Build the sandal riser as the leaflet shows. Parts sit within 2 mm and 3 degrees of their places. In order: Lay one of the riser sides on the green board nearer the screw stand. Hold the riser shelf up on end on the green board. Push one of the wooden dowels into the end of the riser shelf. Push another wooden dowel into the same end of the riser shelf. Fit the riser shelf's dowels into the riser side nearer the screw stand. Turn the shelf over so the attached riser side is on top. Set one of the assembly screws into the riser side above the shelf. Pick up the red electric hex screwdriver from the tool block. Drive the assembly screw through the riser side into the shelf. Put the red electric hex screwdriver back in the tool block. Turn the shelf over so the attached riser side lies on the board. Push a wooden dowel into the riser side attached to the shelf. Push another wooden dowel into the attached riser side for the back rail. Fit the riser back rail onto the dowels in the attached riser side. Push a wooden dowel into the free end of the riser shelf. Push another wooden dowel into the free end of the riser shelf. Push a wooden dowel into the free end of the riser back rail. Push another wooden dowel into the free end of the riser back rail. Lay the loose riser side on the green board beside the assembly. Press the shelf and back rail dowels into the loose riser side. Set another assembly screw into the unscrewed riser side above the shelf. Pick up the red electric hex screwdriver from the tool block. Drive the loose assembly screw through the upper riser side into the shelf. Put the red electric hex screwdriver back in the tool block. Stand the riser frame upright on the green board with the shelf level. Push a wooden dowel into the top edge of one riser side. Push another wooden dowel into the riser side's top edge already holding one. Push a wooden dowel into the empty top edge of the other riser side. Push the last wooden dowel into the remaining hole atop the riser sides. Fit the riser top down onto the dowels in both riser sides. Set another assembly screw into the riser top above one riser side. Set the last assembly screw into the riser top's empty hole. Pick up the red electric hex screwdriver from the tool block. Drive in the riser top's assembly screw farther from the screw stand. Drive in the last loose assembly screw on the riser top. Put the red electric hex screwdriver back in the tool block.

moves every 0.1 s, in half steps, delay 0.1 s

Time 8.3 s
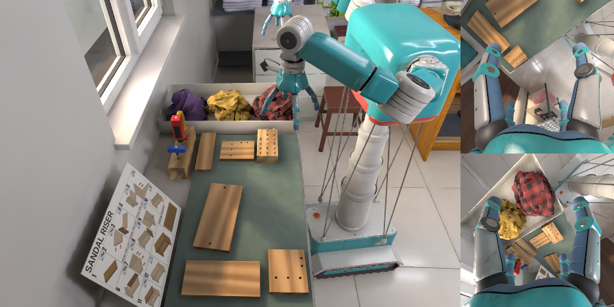C543 R544663614500600500509500400126t500427623i572500623m500572623r428500623e582621675 L533644448500600500493500600126t500573623i573500623m500427623r427500623e593620419

B500500517
B500500528
R503496497 L506496498 B500501537
B500502545
L502498499 B500504553
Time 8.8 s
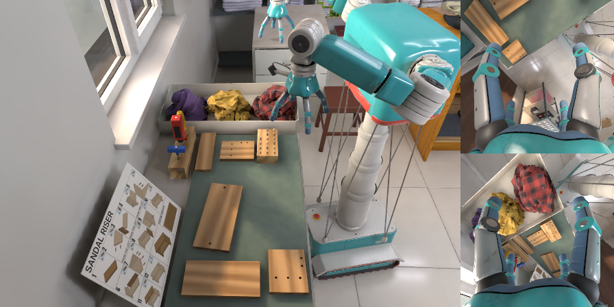C543 R539663608500600500516500401126t500427623i572500623m500572623r428500623e573621671 L540644441500600500486500599126t500573623i573500623m500427623r427500623e602620417

B500505561
L502498499 B500506567
B500509570
L502498499500498500500 B500511574
R499498498 B501513578
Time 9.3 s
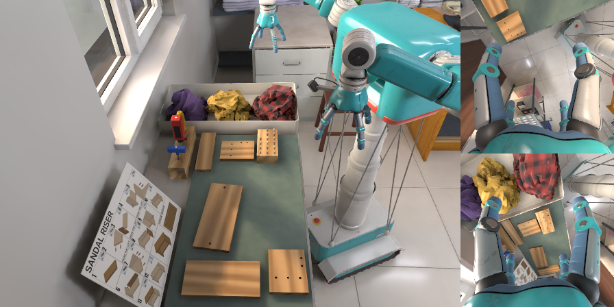C543 R528663586500600500538500408126t500427623i572500623m500572623r428500623e546621655 L566644423500600500464500593126t500573623i573500623m500427623r427500623e632620414

B502515581
B503518581
B503520576
B503522570
B503525565
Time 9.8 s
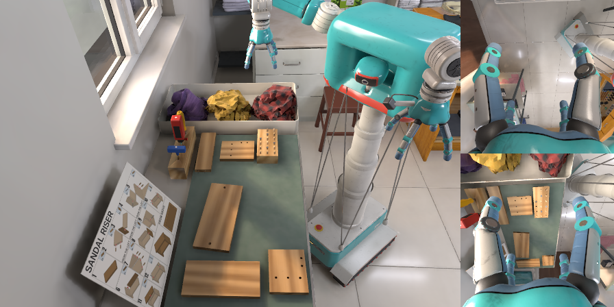C543 R520663552500600500564500424126t500427623i572500623m500572623r428500623e516621623 L606645409500600500436500577126t500573623i573500623m500427623r427500623e672620420

B502528561
R502498499 L500498497 B501530555
B501532552
B501534547
B501536534
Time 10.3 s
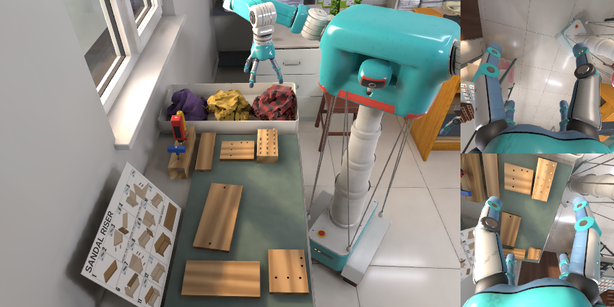C543 R520663523500600500581500442126t500427623i572500623m500572623r428500623e499621591 L639644406500600500419500559126t500573623i573500623m500427623r427500623e700620432

B500537524
R498498504 B499538515
L498496504500502500500 B498539510
B499540507
B506540505
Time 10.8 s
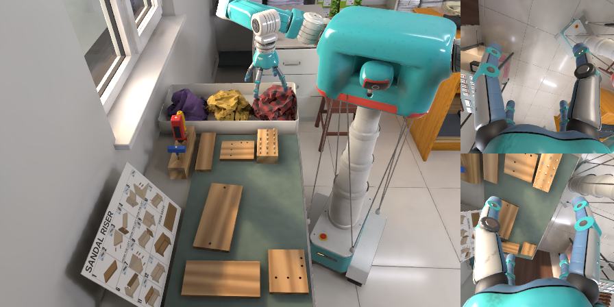C543 R521663512500600500586500449126t500427623i572500623m500572623r428500623e494621578 L651645406500600500415500552126t500573623i573500623m500427623r427500623e709620438

L502498499 B517540496
B528540483
L490504490 B538538479
R496500498 L492500496 B547537478
B554536477
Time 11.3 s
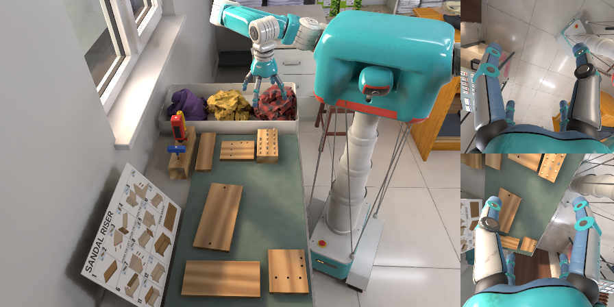C543 R517663496500600500588500453126t500427623i572500623m500572623r428500623e487621561 L651644396500600500412500548126t500573623i573500623m500427623r427500623e708620430

R501496502 B559535477
B563534476
B564533476
B562532476
B558531475
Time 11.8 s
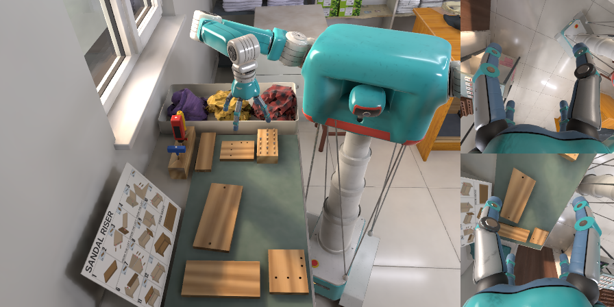C543 R501663467500600500588500453126t500427623i572500623m500572623r428500623e471621532 L635645366500600500412500548126t500573623i573500623m500427623r427500623e692620401

B553530475
B545529475
B535528474
B524528474
B512528474
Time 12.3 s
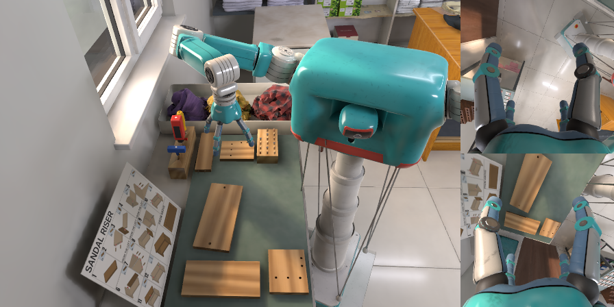C543 R489663443500600500588500453126t500427623i572500623m500572623r428500623e459621509 L622645342500600501412500548126t500573623i573500623m500427623r427500623e679620378

B503528472
B498527471
B497526476
B497524475
B497524464
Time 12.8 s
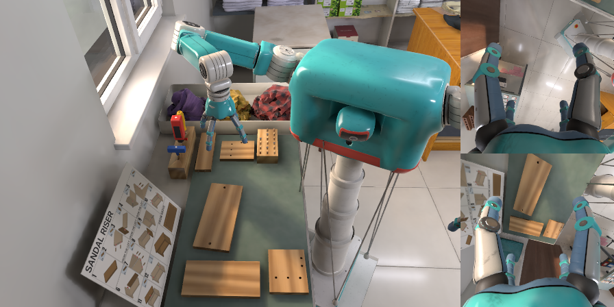C543 R485663449500600500585500447126t500427623i572500623m500572623r428500623e460621516 L610644339500600500416500555126t500573623i573500623m500427623r427500623e670620368

B497523453
L497496505 B497521449
R498498501 B497519443
R500498500 B497517434
L498498501 B498515428
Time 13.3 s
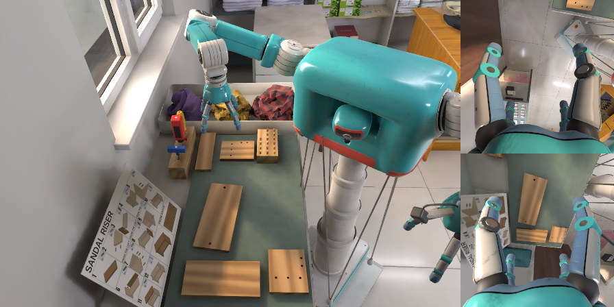C543 R483663469500600500574500432126t500427623i572500623m500572623r428500623e470621540 L586644338500600500428500569126t500573623i573500623m500427623r427500623e650620357

R500498503 B498513426
R498498501500502500500 B499510423
B499508421
B500506419
L498498501 B500503420
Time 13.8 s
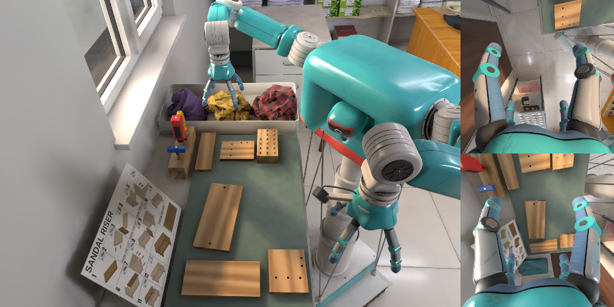C543 R486663501500600500552500414126t500427623i572500623m500572623r428500623e493621572 L549644346500600500449500586126t500573623i573500623m500427623r427500623e615620347

B501501424
B502498427
B502496432
B502494437
B502492445
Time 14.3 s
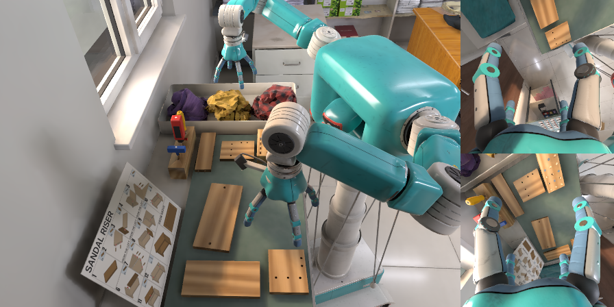C543 R496663529500600500526500404126t500427623i572500623m500572623r428500623e523621596 L515644363500600500475500597126t500573623i573500623m500427623r427500623e579620346

B502490453
L502498499 B501488464
R499498498 B501487474
B500486483
R500498497500498500500 L503498497 B499485494
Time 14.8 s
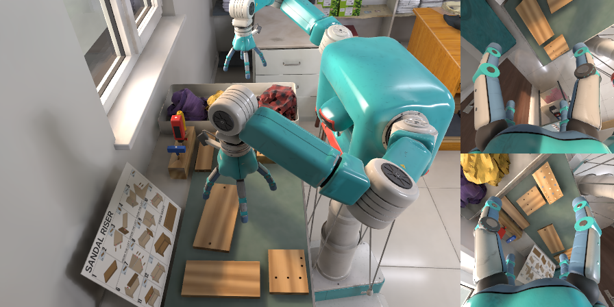C543 R505663545500600500510500400126t500427623i572500623m500572623r428500623e542621606 L496644378500600500491500600126t500573623i573500623m500427623r427500623e556620350

hold
hold
hold
hold
hold
